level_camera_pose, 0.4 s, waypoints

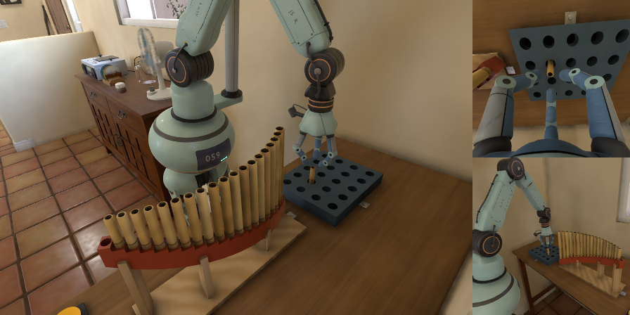R 192 406 626, 0 100 0, 99 0 12, 32, tips 0 -24 147, 21 12 147, -21 12 146. Base. Camera 520, -3 52 85, 100 7 0
R548602407500600500599500512032t500500500i500500500m500500500 B500500500

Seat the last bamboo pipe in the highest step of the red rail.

R548611407500600500599500512032
